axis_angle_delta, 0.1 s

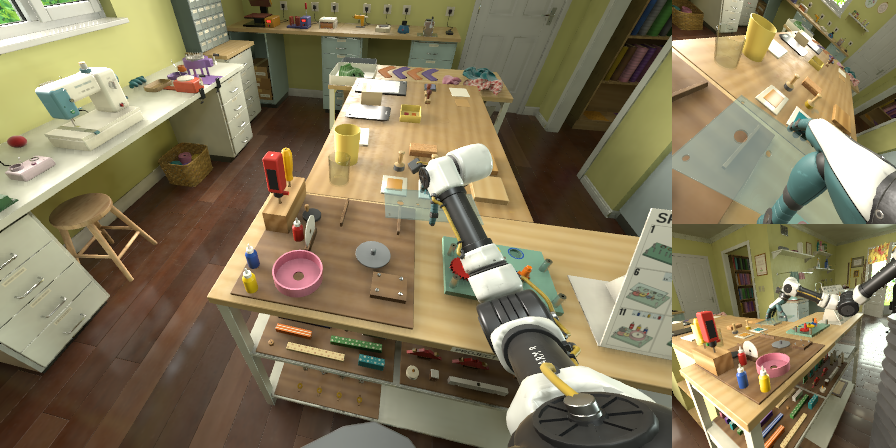R 546 -512 105, 1 5 -100, 88 -47 -1, 96, tips 15 -23 117, 21 116 119, 4 114 121, -12 115 117, -28 105 102. Base. Head -23 42. Camera 76 -37 617, 67 -28 -69, -39 -92 0

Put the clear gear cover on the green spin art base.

position: 0.0 0.0 0.0; rotation: 0.94 0.26 0.19 0.2; thumb: -0.2 0.5 0.1; index: -0.1 -1.2 0.5; middle: 0.0 -0.6 0.1; ring: 0.0 -0.5 0.2; little: 0.0 0.1 0.0
base: 0.0 0.0 0.0
